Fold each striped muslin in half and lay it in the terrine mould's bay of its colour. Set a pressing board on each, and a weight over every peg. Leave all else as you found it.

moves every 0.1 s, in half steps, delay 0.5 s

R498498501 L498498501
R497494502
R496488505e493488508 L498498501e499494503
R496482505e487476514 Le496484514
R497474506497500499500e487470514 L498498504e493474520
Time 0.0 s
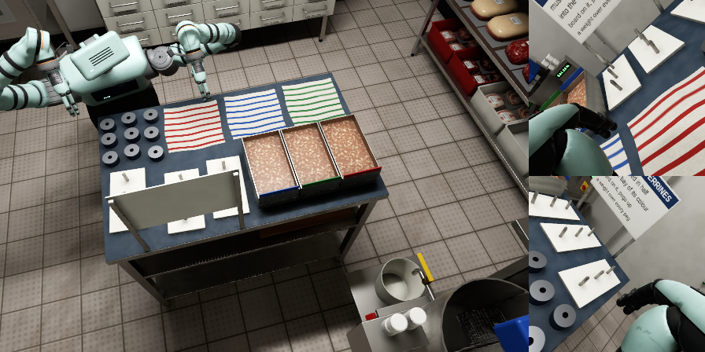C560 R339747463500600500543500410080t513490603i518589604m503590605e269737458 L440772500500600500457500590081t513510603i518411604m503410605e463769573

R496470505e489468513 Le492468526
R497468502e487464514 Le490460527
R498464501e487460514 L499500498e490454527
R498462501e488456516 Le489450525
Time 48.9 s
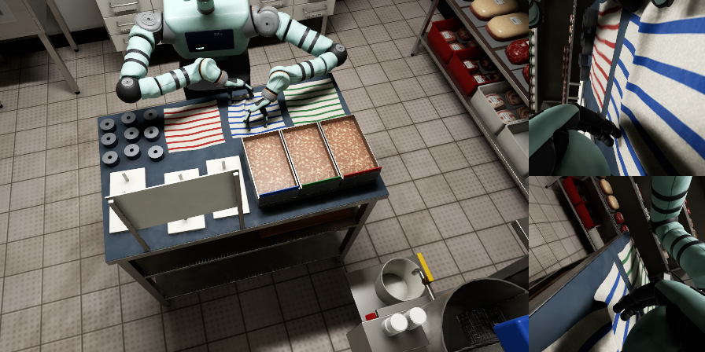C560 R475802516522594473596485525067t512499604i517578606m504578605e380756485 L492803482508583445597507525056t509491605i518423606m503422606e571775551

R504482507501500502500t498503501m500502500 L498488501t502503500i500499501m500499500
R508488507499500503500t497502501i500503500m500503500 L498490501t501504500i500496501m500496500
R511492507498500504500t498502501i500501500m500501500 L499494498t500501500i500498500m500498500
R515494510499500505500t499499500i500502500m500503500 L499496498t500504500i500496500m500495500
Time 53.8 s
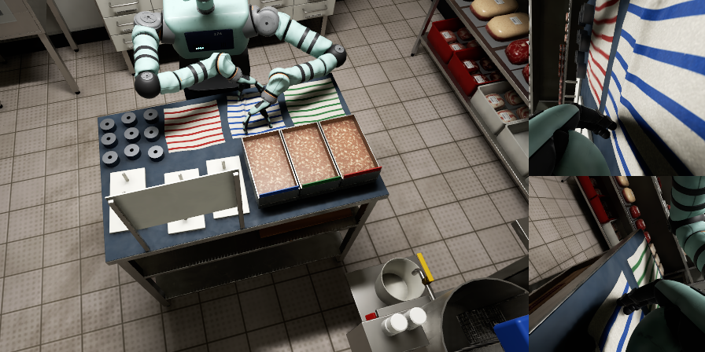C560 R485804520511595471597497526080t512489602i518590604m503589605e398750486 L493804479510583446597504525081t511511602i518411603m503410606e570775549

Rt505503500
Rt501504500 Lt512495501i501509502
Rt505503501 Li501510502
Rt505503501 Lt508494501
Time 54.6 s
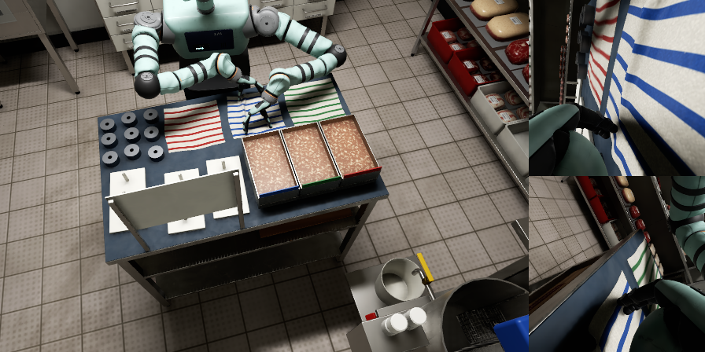C560 R485804520511595471597496526080t511490602i518590604m503589605e398750486 L493804479509583446597505524081t512511602i517415605m503410606e570775549

Ri499497501 Lt505494501
Rt502504501i500496501 L500506500t507494501i502511502
Rt504504501 Lt506495501
Rt506503501 Lt505495501
Lt506496501i503511502
Rt504504501
hold
R498504501501500502500t505504501 L500506500502498496500t505496501
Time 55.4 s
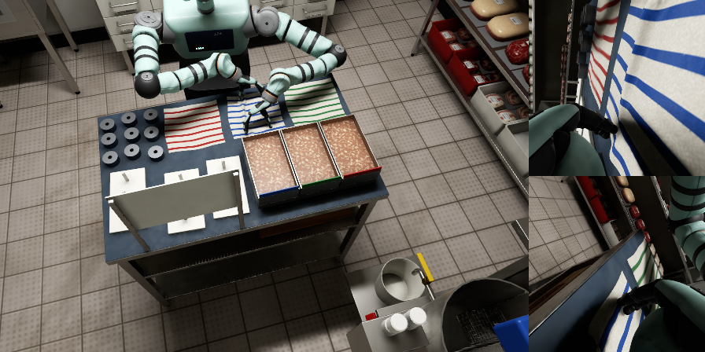C560 R485804520511595471597497526080t511490602i518590604m503589605e398750486 L493804479509584446597506525081t510510602i517416605m503410606e570775550

R498504501499500503500t502504501i500495502 L500504500501498495500t506496501
R498504501499502503500t505504501 L500504500501500495500
Rt505503501i500495501 L500506500501500495500t501497501i503510502
R500506500499500503500t502503501i500494501 Lt504497501i503510502
Rt504502501
Ri501493502 L503506501502500496500
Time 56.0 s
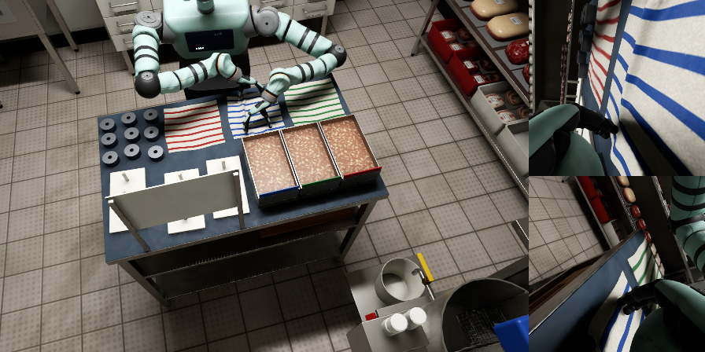C560 R485804520510595471597497526080t511490602i518590604m503589605e398750486 L493804479509584446597505525081t512509602i517416605m503410606e570775549

R497504499t502503501i501492503 Lt503498500
Rt504503501i501490503
Rt502503500i501489503 Lt502499500
R497504499t504503500i501488503 Lt501498501
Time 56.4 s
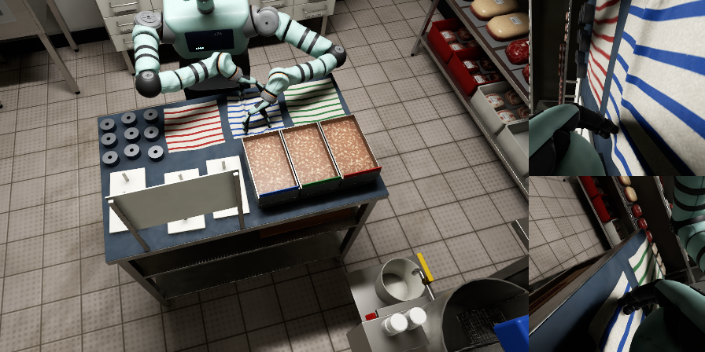C560 R485804520509595471597498526080t512491602i517590603m503589605e399749486 L493804479510583446597504525081t513508602i517416605m503410606e570775549

R497504499t502503501i501487503 L500504500t500498500
Rt504502501i501486503 Lt503499500
Ri501486503 Li504510502
Rt502503501
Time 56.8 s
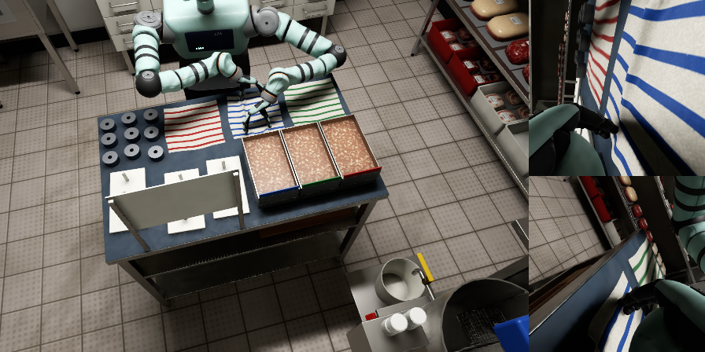C560 R485804520510595471597498526080t512491602i517589604m503589605e399749486 L493804479511584446597504525081t514508602i517416605m503410606e570775548

L501506502t502499500i503510502
Lt501499501
Lt503499501
Rt503502500 Lt503499500
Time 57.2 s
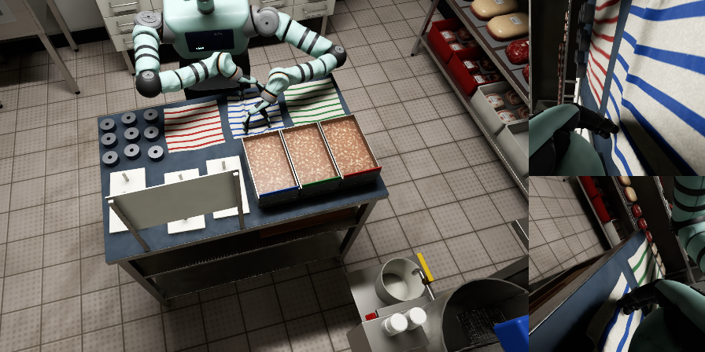C560 R485804520510595471597498526080t514491602i517587605m503589605e399749486 L493803479511584446597504525081t514507602i518416605m503410606e570775548

Rt501502500 Lt502500500
Rt503502500 Lt499499500
Rt501502501 Lt502500500
hold
Rt502502501 Lt504500500
Ri502488502 Lt501499500
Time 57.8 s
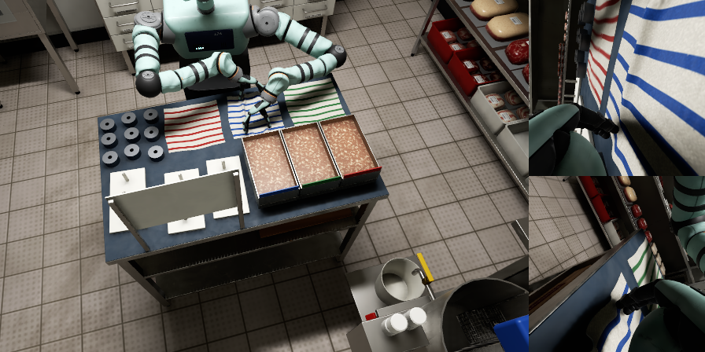C560 R485804520510595471597498526080t514492602i517586605m503589605e399749486 L493803479511584446597504525081t514507603i518416606m503410606e570775548

Lt499499500
Rt501502500 Lt503500500
Lt503500500
Lt504500500
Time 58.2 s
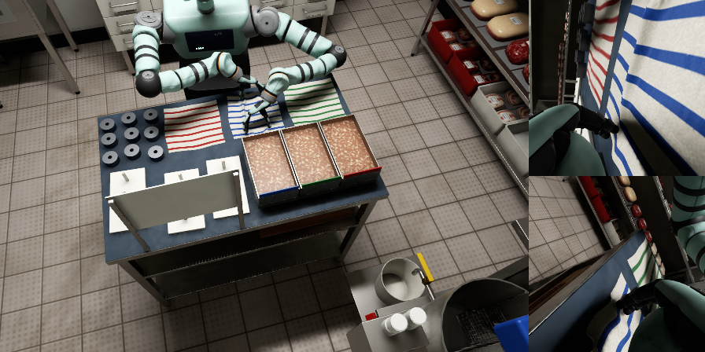C560 R485804521510595471597498526080t514492603i517585605m503589605e399749486 L493803479511584446597504525081t514507603i518416606m503410606e570775548

Lt503500500
Rt503502501
Lt502499500
Lt501499500
Rt501502500 Lt499499500
Lt503500500
Lt503500500
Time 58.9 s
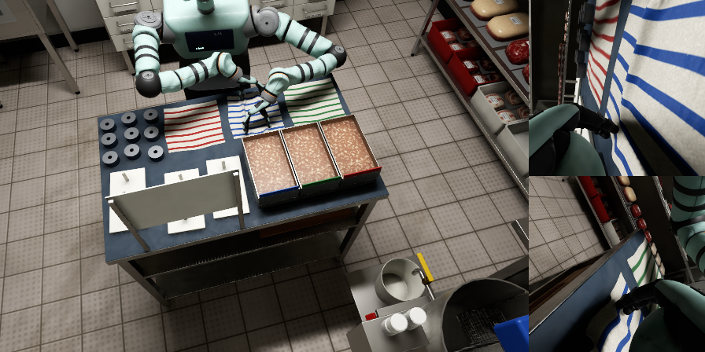C560 R485804520510595471597498526080t514492602i518585605m503589605e399750486 L493803479511584446597504525081t514507603i518416606m503410606e570775548

Rt503502500 Lt504500501
Rt501502500 Lt499499500
Rt500509504i500492503m500497500 Lt500492503i501510502m500503500
Rt499510503i500497501m500495500 Lt499493502i500506500m500505499
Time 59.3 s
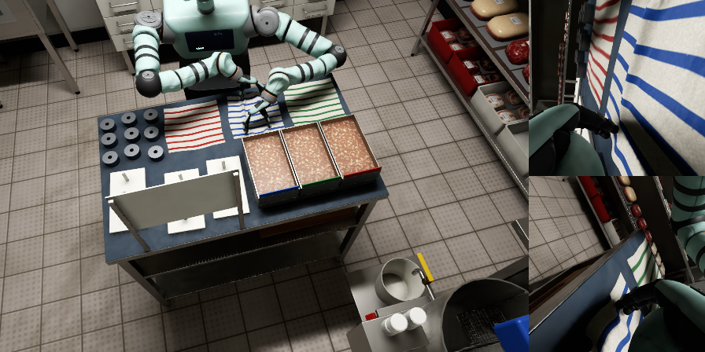C560 R485804520510595471597498526080t514492602i518585605m503589605e399749486 L493804479511584446597504525081t514507602i518416606m503410606e570775548

Rt499509502i500499500 L500504500i501505500m500504500
R499506498t499505501i501501500m500495500 Li501504500m500505500
Rt499501501m500495500 Li501506500m500506500
R499504498m500495500 L502506499t501495500i501507500
Ri501501500m500495500 Li501508501m500505500
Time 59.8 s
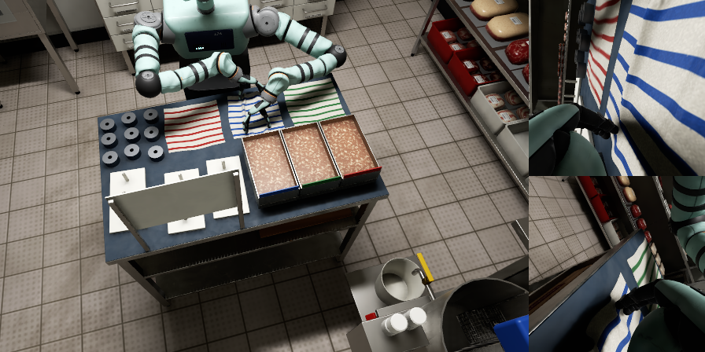C560 R485803521509595471597498525079t514494604i517584606m503587605e399749486 L493804480511584446597503525078t513505604i517417606m503413605e570775548

Ri501502499m500495500 Lt501494500i501509501m500505500
Rt499500500m500495500 Lt501493500m500505500
Rm500495500 Lt502493500m500505500
R498504497m500495500 Lt502493500i501509501m500505500
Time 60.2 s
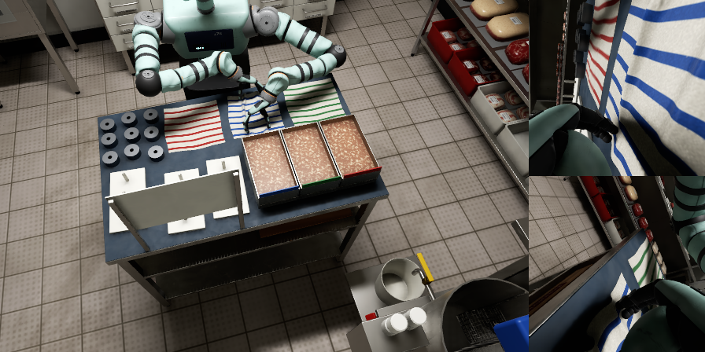C560 R485803521509595470597499525076t514494605i517585606m503580605e399748486 L493804480512584447597503525072t511503604i517417604m503420605e570775548

Rm500495500 Lt502493501m500505500
Rm500495500 L499506498t502493501i501509501m500505500
Rm500495500 Li501505501m500505500
Rm500495500 Lm500505500
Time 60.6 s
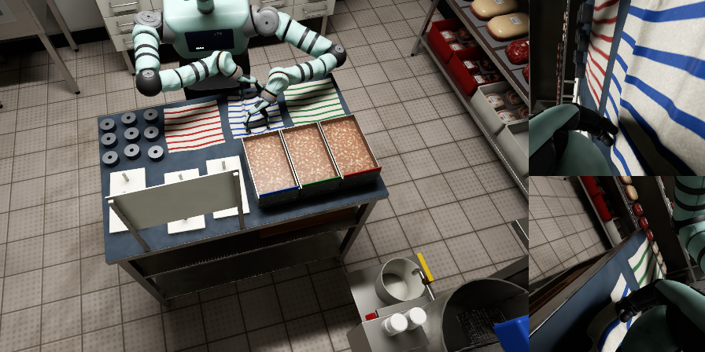C560 R485803521508595470597499525072t514494605i517585606m504574605e399748486 L493804480511584446597503525065t510499604i516418604m503425605e570775548

R499506498m500495500 Lt503495500m500505500
Rm500495500 Lm500505500
R498504497m500495500 Lt503495500m500505500
Rm500495500 Lt503494500i502504501m500505500
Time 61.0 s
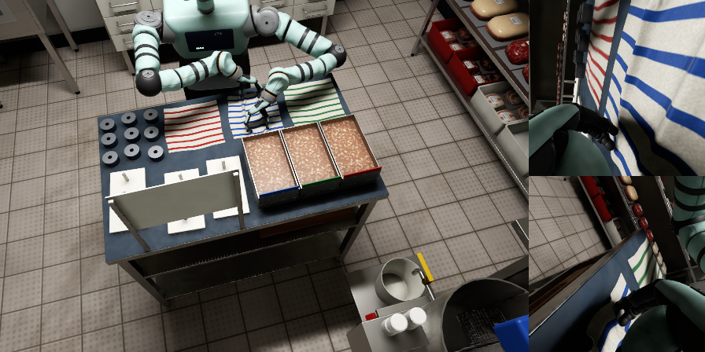C560 R485803521509595470597499525070t514494605i517585606m504568605e399748486 L493804480511584446597503525059t510497604i516419604m503432605e570775548

Rm500495500 Lm500505500
Rm500495500 Lm500505500
R499506498m500495500 Lt502493501m500505500
Rm500495500 Lm500505500
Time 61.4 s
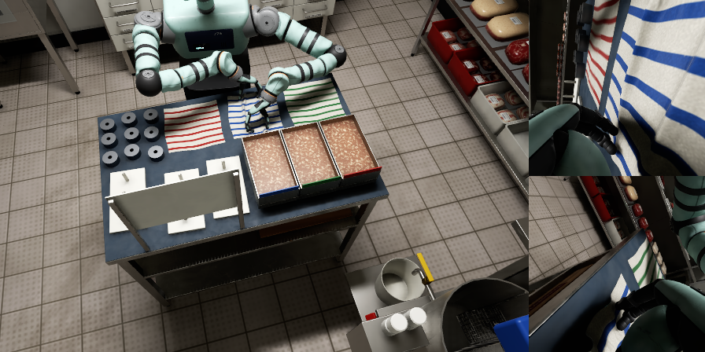C560 R485803521509595470597499525067t514494605i517584606m504563605e399749486 L493804480511584446597503525056t510496604i516419604m503437605e570775548

R498504497m500495500 Lm500505500
Rm500495500 Lt503495500m500505500
Rm500494500 Lm500505500
Rm500494500 Lm500505500
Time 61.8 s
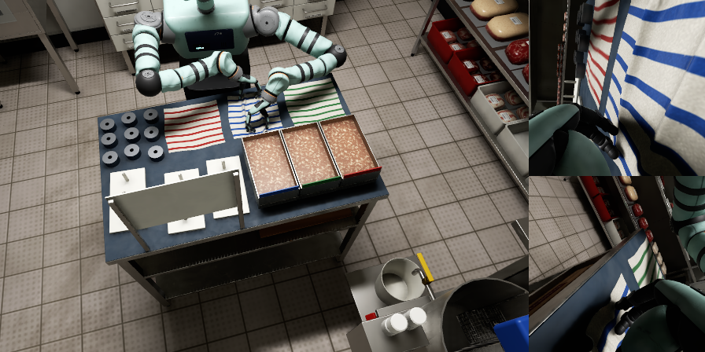C560 R485803521509595470597499525064t514494604i517584606m504556605e399749486 L493804480511584446597503525051t510494604i516419604m503444605e570775548

Rm500494500 Lt503495500m500505500
R499506498m500494499 Lm500505500
Rm500494499 Lt503494500m500505500
Rm500495500 Lm500505500
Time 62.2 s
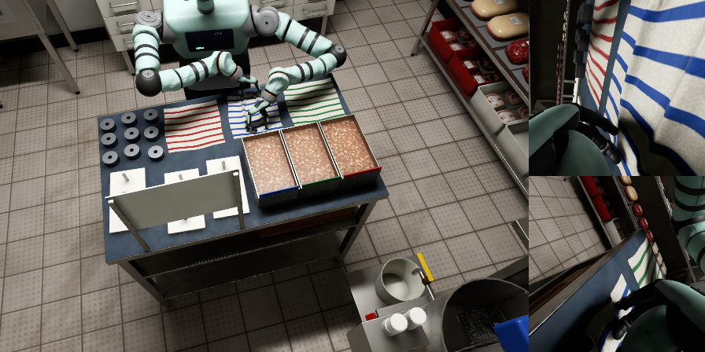C560 R485803521509595471597499526061t514494604i517584606m504550606e399749486 L493804480511584446597503525047t510494604i516418604m503450605e570775548

R498504497m500496500 Lm500506500
Rt500520502i500491502m500496497 Lt503494500
Rt501539499i500478502m501492493
Rt502551493i500469501m501489492 Lt503493500
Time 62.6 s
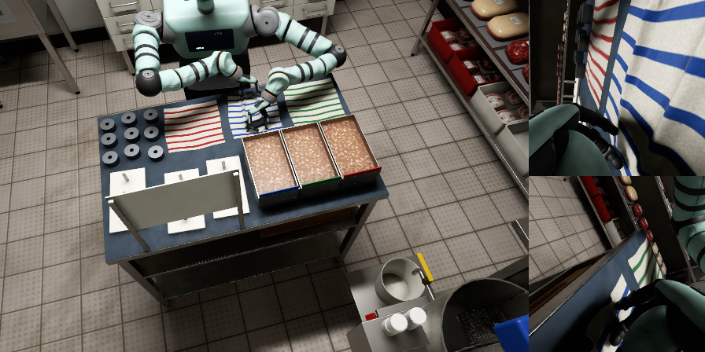C560 R485803521509595470597499525057t513493604i517584606m504542605e399749486 L493804480511584446597503525043t510493604i516419604m503456606e570775548

Rt504542491i500473500m501492495
Rt505531484i500473493m501493498
Rt503530479i501465483m501492497 Lt503493500i501504501
R493506495t501519486
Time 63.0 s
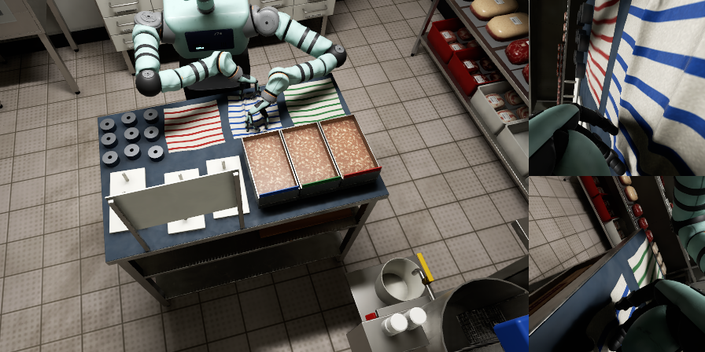C560 R485803521509595470597499526048t512499605i517582606m504537603e399749486 L493804480511584446597503525039t510492604i516419604m503462606e570775548

Rt500510494i501475487 L499504498
Rt500508495m500499499 Lt503493500
Li501503501
R495504503 L497506499
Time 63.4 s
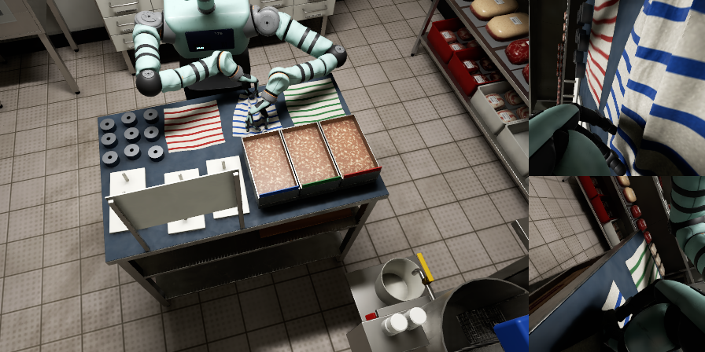C560 R486803521510595471597498526000t517547596i515559608m505528599e399749486 L493804480511584446597503525038t510491604i516418604m503462606e570775548

Lt503494500
Lt503494500i501502501
Lt503494500
L499504498t503494500
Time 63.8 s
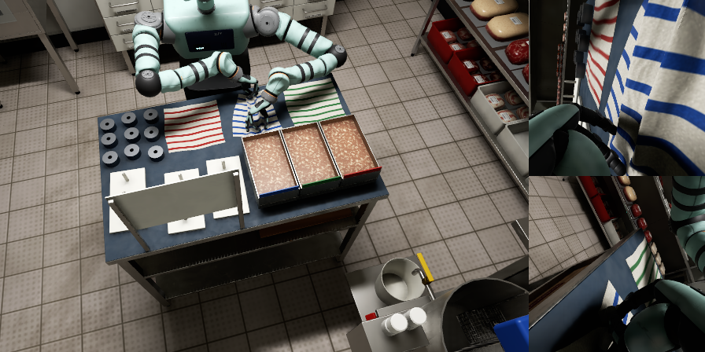C560 R486803520509595470597498525000t519550593i518556605m505524597e398749486 L493804480511584447597503525035t510488604i517418605m503462606e570774548

Lt503493500i502501500
Li501500500
L497506499t502494500
Lt502493500
hold
Lt503492500
Lt503492500
